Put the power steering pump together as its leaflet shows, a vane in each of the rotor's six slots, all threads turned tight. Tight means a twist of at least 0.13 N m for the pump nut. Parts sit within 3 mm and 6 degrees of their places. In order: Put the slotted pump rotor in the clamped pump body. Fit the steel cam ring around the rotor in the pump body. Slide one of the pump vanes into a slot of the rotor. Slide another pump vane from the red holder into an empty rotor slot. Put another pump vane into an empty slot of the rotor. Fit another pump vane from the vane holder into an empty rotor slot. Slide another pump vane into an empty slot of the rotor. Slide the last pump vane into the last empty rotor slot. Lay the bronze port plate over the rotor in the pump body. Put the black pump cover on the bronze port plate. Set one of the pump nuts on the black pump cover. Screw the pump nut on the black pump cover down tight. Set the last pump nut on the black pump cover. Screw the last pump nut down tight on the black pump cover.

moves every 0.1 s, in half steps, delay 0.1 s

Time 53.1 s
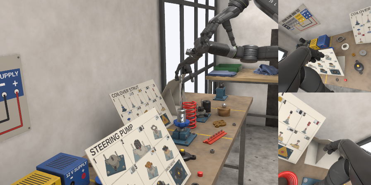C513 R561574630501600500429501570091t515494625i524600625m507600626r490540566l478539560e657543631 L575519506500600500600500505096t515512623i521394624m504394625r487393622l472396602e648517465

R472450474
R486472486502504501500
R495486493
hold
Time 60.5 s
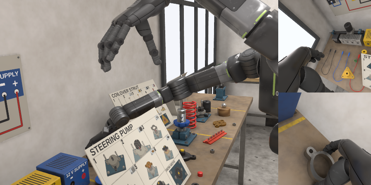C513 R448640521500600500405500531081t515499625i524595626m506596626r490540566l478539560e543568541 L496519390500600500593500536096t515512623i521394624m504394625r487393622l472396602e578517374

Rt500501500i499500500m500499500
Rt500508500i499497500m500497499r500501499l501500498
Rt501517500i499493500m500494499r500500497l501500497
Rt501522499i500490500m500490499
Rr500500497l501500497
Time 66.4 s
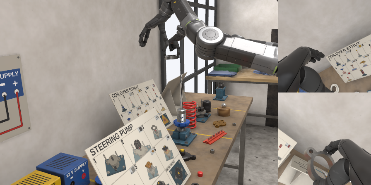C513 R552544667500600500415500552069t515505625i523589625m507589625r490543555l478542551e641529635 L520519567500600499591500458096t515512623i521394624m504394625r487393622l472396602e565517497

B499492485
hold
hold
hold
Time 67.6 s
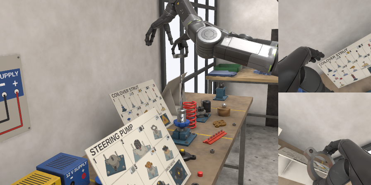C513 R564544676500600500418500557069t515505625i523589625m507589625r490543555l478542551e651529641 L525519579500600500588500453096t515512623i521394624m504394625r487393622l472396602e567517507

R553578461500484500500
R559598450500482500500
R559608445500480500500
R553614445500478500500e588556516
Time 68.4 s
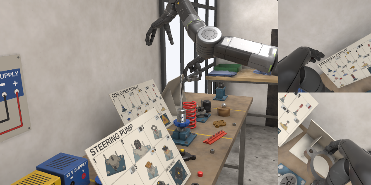C513 R582582660500600501407500536069t515505625i523589625m507589625r490543555l478542551e681551649 L526519579500600500588500453096t515512623i521394624m504394625r487393622l472396602e567517507

R533618457499482502500e543532494
R522594467500486500500e528524494
R515564479500490500500
R506530489
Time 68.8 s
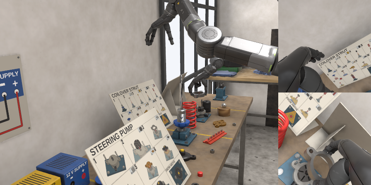C513 R588605653500600500403500525069t515505625i523589625m507589625r490543555l478542551e690557648 L526519579500600500588500453096t515512623i521394624m504394625r487393622l472396602e567517507

hold
hold
hold
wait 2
R503502500
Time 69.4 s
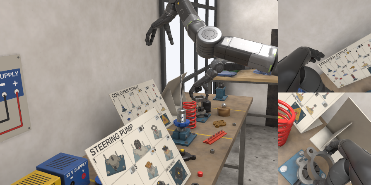C513 R589610652500600500403500523069t515505625i523589625m507589625r490543555l478542551e691558648 L526519579500600500588500453096t515512623i521394624m504394625r487393622l472396602e567517507

R504510501498500499500
R504516501
R501516498t500522498
R501520498
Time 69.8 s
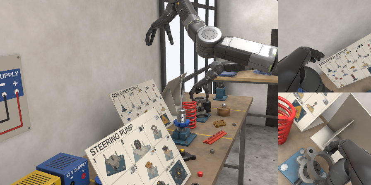C513 R590613652501600499403501523069t515505625i523589625m507589625r490543555l478542551e691559648 L526519579500600500588500453096t515512623i521394624m504394625r487393622l472396602e567517507

R501528498
R503534497
R503538497
R501536498
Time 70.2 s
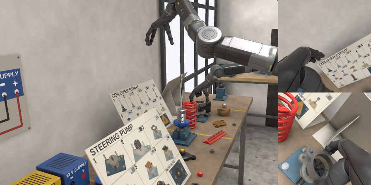C513 R589619652501600499403501523069t515505624i524589625m507589625r490543555l478542551e691561647 L526519579500600500588500453096t515512623i521394624m504394625r487393622l472396602e567517507

R501536498
R501528498
R503520497
R501508498
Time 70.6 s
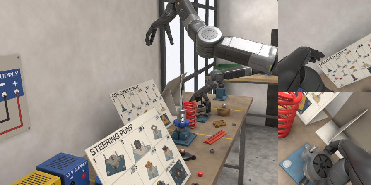C513 R590626652501600499403501523069t515505624i524589625m507589625r490543555l478542551e690564646 L526519579500600500588500453096t515512623i521394624m504394625r487393622l472396602e567517507

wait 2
L501498496
hold
R501498498t500511500i500494500m500494500
Rt500501500i500500501m500500501
Rt500499500i500501500m500501500
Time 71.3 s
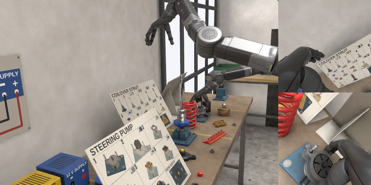C513 R590627652500600499403500523070t515504624i524589625m507589625r490543555l478542551e690564646 L526519579500600500588500453096t515512623i521394624m504394625r487393622l472396602e567517507

Rt500499500i500502500m500502500
Rt500498500i500502500m500502500
Rt500498500i500503500m500503500
Rt499493500i500506500m500506500r500499504l501499503
Ri500504500l500499503
Rt500496500r500498507l501498506
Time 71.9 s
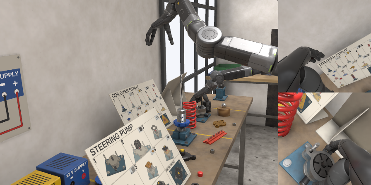C513 R590627652501600499403501523079t515500624i524594626m507594626r490542556l478542551e690564646 L526519579500600500588500453096t515512623i521394624m504394625r487393622l472396602e567517507

Rr500499503l500499504
R500488497r500500502l500500503
R500474497r500500502l500500502
R500454497
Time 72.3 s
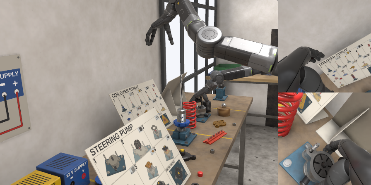C513 R590627652501600499403501523086t515496624i524597626m507597626r490541562l478540557e690564646 L526519579500600500588500453096t515512623i521394624m504394625r487393622l472396602e567517507

R501440498r500500502
R503438497r500500502l501500501
R501450498
R501468496
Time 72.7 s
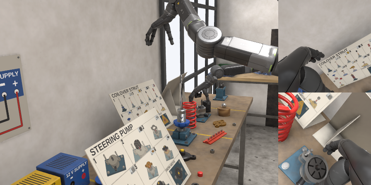C513 R590617652500600499403501523086t515496624i524597626m507597626r490541564l478540558e691561647 L526519579500600500588500453096t515512623i521394624m504394625r487393622l472396602e567517507

R500484497r500499501l500499501
hold
hold
hold
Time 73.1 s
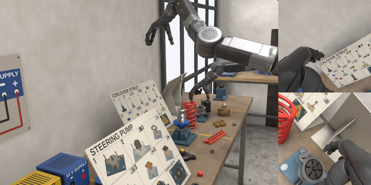C513 R590614652501600499403501523086t515496624i524597626m507597626r490540566l478539559e691560648 L526519579500600500588500453096t515512623i521394624m504394625r487393622l472396602e567517507

hold
Ri499502500m499494499
Rt500497500i496505500m498472492
Rt500494499i493507498m498456474
Rt500493499i493506498m500456455
Rt500495499m502474462
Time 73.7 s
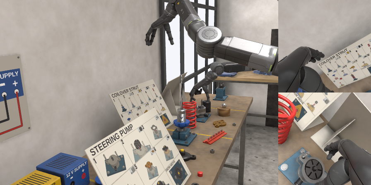C513 R589614652501600499403501523074t515492624i519602625m504560609r490540566l478539560e691560648 L526519579500600500588500453096t515512623i521394624m504394625r487393622l472396602e567517507

hold
Ri499502499m500498493
Rm500500495
R501496496t500502501i499497501m500500496
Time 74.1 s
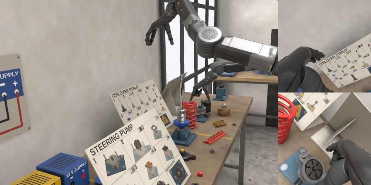C513 R589614652501600499403501523071t515488623i516604624m506544578r490540566l478539560e691560648 L526519579500600500588500453096t515512623i521394624m504394625r487393622l472396602e567517507

R506490489500504500500t500508502i500493501
R512480482500508500500t500512501i500488500
R522464464502514501500t500513501i500489500
R530454447502518501500i500490499e523478503
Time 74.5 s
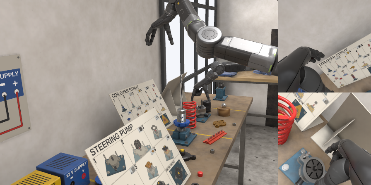C513 R590612651501600499403501525060t515494624i515595626m506544575r490540566l478539560e692559648 L526519579500600500588500453096t515512623i521394624m504394625r487393622l472396602e567517507

R535452433500522500500i500489500
R534462424501524498500t500503498i500488500
R531478415501524498500t500507499i500487500
R527496411500520500500t500510500i500488500
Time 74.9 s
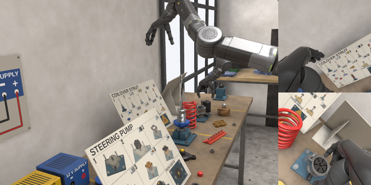C513 R596604640500600500407500538043t515504625i515581625m506544575r490540566l478539560e696556648 L526519579500600500588500453096t515512623i521394624m504394625r487393622l472396602e567517507

R519516407498518499500t500511500i500488500
R515534403498516499500t500511500i500489500
R509546401500514500500t500510500i500495500
R509554398500514500500t500510500i500496500e444556483
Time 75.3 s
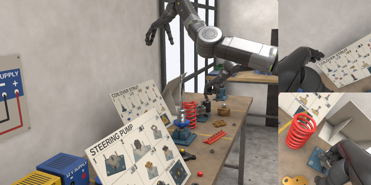C513 R601608620500600499414500551021t515518625i515565626m506544574r490540566l478539560e690563647 L526519579500600500588500453096t515512623i521394624m504394625r487393622l472396602e567517507

R509558398500514500500t500511500i500498500
R507558400501514498500t500501499i500496499
R510558402501518498500t500507498i501490497m500500498r500501499l501500499
R512558404500522500500t500504500i499500500m500500499r500501500l501500500
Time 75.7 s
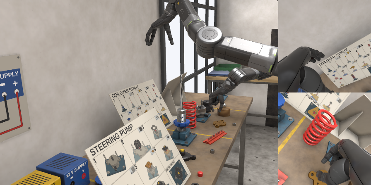C513 R602618604500600500418500558010t515527625i516562625m506544574r490540566l478539560e681573643 L526519579500600500588500453096t515512623i521394624m504394625r487393622l472396602e567517507

R515556416500528500500t500506499i500497499
R516550427500530500500t501511497i502492497m500500498r500500498l500501498
R513536449501524498500t500501501i500503501m500500501r500499500l500500501e464546455
R510522466501516498500t500503500i500499500m500500501l500500499
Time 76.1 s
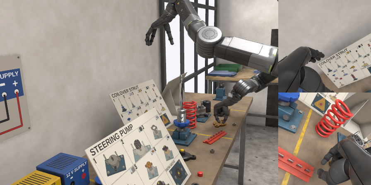C513 R605629587500600500429500571001t516533623i516556623m506544573r490541565l479539559e671588632 L526519579500600500588500453096t515512623i521394624m504394625r487393622l472396602e567517507

R504508485t499495502i498508503l500500501
R502502494500504500500r500500501
Rl500500501
R501498498i500502500
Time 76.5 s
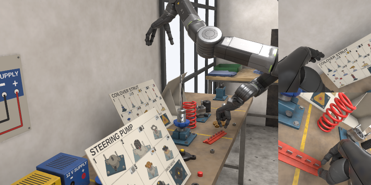C513 R606632583500600500435500576004t515533624i516560625m506544574r490540566l479539559e668591628 L526519579500600500588500453096t515512623i521394624m504394625r487393622l472396602e567517507

hold
hold
hold
R500500500
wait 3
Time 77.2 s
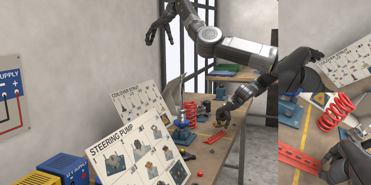C513 R606632584500600500435500576006t515532624i516561625m506544574r490540566l478539560e668592628 L526519579500600500588500453096t515512623i521394624m504394625r487393622l472396602e567517507

R497504497
R491510495500498500500
R489516494
R493518496
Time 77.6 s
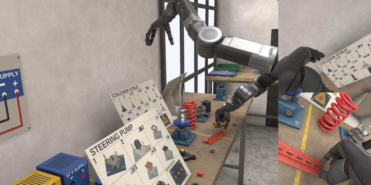C513 R605634583500600500435500576006t515532624i516561625m506544574r490540566l478539560e668592627 L526519579500600500588500453096t515512623i521394624m504394625r487393622l472396602e567517507

R497518497
R500514497
hold
hold
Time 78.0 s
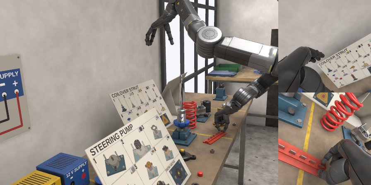C513 R604637583500600500435500576006t515532624i516561625m506544574r490540566l478539560e668593627 L526519579500600500588500453096t515512623i521394624m504394625r487393622l472396602e567517507

hold
R501498498t500505500i500495500
hold
Rt500505500i500495500
Rt500505500i501495500
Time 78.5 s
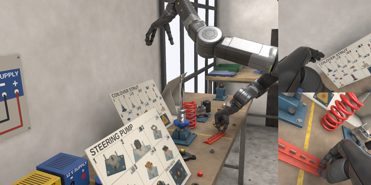C513 R604637583500600500435500576000t515535624i516557626m506544574r490540566l478539560e668593627 L526519579500600500588500453096t515512623i521394624m504394625r487393622l472396602e567517507

Rt500504500i501495500
Rt500504500i501494500
R501492498t500502500i500497500
R500480500t500505498i500495498r500500499l500500499
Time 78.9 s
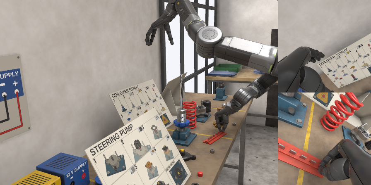C513 R604637583500600500435500576000t515539625i516554626m506544574r490540566l478539560e668593627 L526519579500600500588500453096t515512623i521394624m504394625r487393622l472396602e567517507

R497468500t501509496i501491496m500500497r500500497l501500497
R497462500t501512495i502488495
R498468499t501511496m500500497r500500497
R500482500m500500497r500500497l501500497
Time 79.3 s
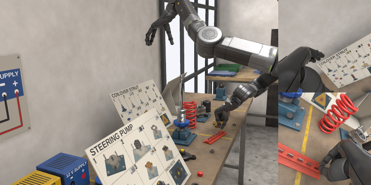C513 R603632583500600500435500576000t515540624i516553625m506544571r490540564l479539557e667592627 L526519579500600500588500453096t515512623i521394624m504394625r487393622l472396602e567517507

Rm500500497
Rm500500497r500500497
Rm500500497r500500497l500500498
R500492500500498500500
R497472513501490498500m500500497r500501497l500501498e501474521
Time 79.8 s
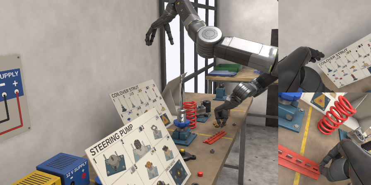C513 R603630584500600500435500576000t515540624i516553625m506544567r490539560l479539554e667592627 L526519579500600500588500453096t515512623i521394624m504394625r487393622l472396602e567517507

R490446531501478498500e507452539
R483428556501462498500m500500497l500501499e527426561
R479422573503448497500e548410571
R476418586504440495500m500501498r500501499l500501499
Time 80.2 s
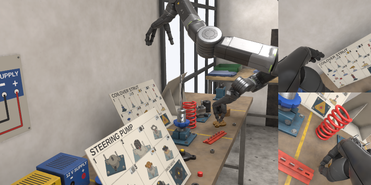C513 R601621591502600501422501563000t515540624i516553625m506544564r490540557l479540552e671579638 L525519579500600500588500453096t515512623i521394624m504394625r487393622l472396602e567517507

R476418589504438495500
R476424589504438498500
R476428589504440498500r499502499
R476436589504440498500
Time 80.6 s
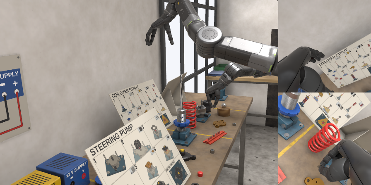C513 R597608606503600504405502531000t515540624i516553625m506545563r490541557l478541551e681566645 L526519579500600500588500453096t515512623i521394624m504394625r487393622l472396602e567517507

R475444591504438498500
R476462586504438501500
R478478583504438501500
R482496578504438501500
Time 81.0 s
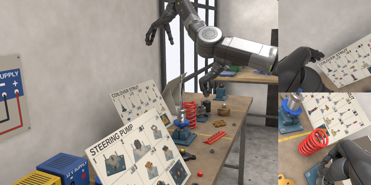C513 R592597624502600508400503491000t515540624i516553625m506545563r490543556l478541551e688556649 L526519579500600500588500453096t515512623i521394624m504394625r487393622l472396602e567517507

R483510574506438502500
R484526570506438502500
R485540568506438502500
R485548565506438502500
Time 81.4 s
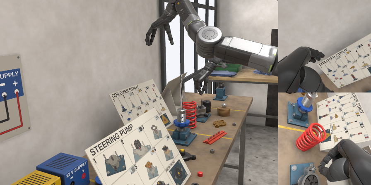C513 R588599639497599511412503453000t515540624i516553625m506545563r490543556l478541551e686556649 L526519579500600500588500453096t515512623i521394624m504394625r487393622l472396602e567517507

R487552559505442504500
R490556546503452503500
R493554533503464503500
R496544517504478501500
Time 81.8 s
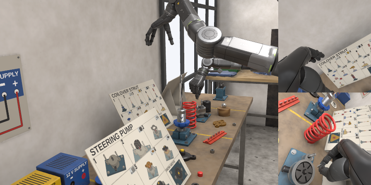C513 R585611652491599511438503422000t515540624i516553625m506545563r490543556l478541551e674562646 L526519579500600500588500453096t515512623i521394624m504394625r487393622l472396602e567517507

R499530507
hold
R501504498
R503498497500500500500
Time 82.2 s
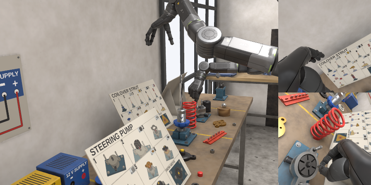C513 R584616654490599511443504418000t515540624i516553625m506545563r490543556l478541551e672563645 L526519579500600500588500453096t515512623i521394624m504394625r487393622l472396602e567517507

hold
hold
R500506497e494496501
R501514498
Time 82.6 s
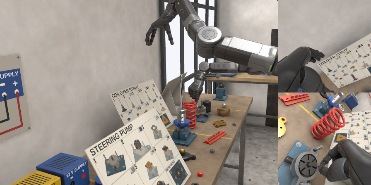C513 R584617654490599511443503418000t515540624i516553625m506545563r490543556l478541551e672564645 L526519579500600500588500453096t515512623i521394624m504394625r487393622l472396602e567517507

R501518498
R501516498
R500512497
R500508497
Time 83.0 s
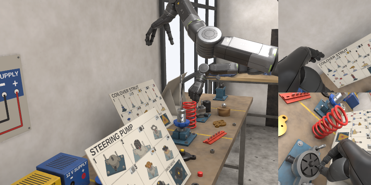C513 R584620654490599511443504418000t515540624i516553625m506545563r490543556l478541551e672564644 L526519579500600500588500453096t515512623i521394624m504394625r487393622l472396602e567517507

R501504496
R502502494
R504500493
R504500493500498500500t503510497
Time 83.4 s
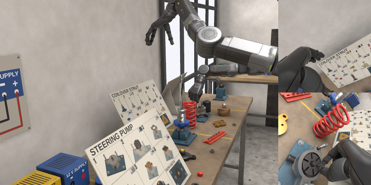C513 R584621654490599511443503418000t515540624i516553625m506545563r490543556l478541551e672565644 L526519579500600500588500453096t515512623i521394624m504394625r487393622l472396602e567517507

R502500494496498499500
R500498497490500497500
R499500502482500493500
R499500504478500492500
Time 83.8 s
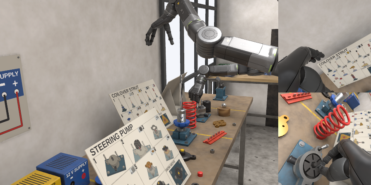C513 R585622653491599508444502417000t515540624i516553625m506545563r490543556l478541551e671565644 L526519579500600500588500453096t515512623i521394624m504394625r487393622l472396602e567517507

R498500506478498492500
R499500504483498496500
R502502501490498497500
R503502500496500499500
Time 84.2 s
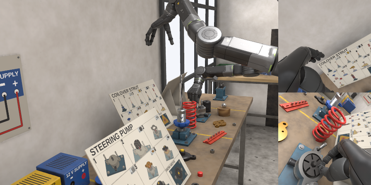C513 R584623654495600493444492417000t516540624i516553625m506545563r490543556l478541551e662566641 L525519579500600500588500453096t515512623i521394624m504394625r487393622l472396602e567517507

R501504498
hold
hold
hold
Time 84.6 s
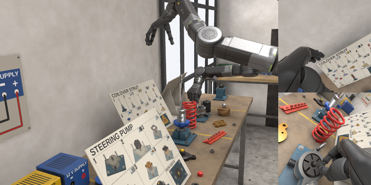C513 R584623654495600492444491418000t516540624i516553625m506545563r490543556l478541551e661566641 L526519579500600500588500453096t515512623i521394624m504394625r487393622l472396602e567517507

Rt501505498i501494498
Rt499500500i500499500
Rt500499500i500501500
Rt500498500i500501499
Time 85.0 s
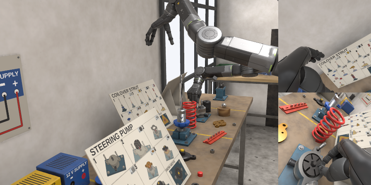C513 R584623654496600492444491418000t516540624i516555626m506545563r490543556l478541551e661566641 L526519579500600500588500453096t515512623i521394624m504394625r487393622l472396602e567517507

Rt500497500i500501499
Rt500496500i500502499
R503502497t499491501i499506500m500499504r500500503l500500502
Rt499489501i499507500r500499504l500499503
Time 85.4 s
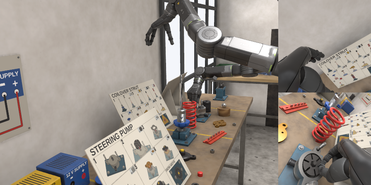C513 R584623654496600492444491418000t516539623i516557625m506545563r490543556l478541551e661566641 L526519579500600500588500453096t515512623i521394624m504394625r487393622l472396602e567517507

Rt499488502i499505500m500499508r500498507l501498506
Rt499489502i500501500m500500505l501498505
R503494500t499490502m500501504r500500504l500500503
R503482500m500500502r500500502l500500502
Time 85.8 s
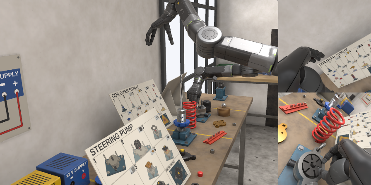C513 R584623654495600492444491418005t515533623i515562625m507544570r490541563l479539557e661566641 L526519579500600500588500453096t515512623i521394624m504394625r487393622l472396602e567517507

R503458497500502500500m500500502r500500502l500500502
R498432490500506500500t501503500m500500502
R492410481503516500500t501507499i500497499m500500502
R483392470503530500500t501506499i500501500r500499501e542462524
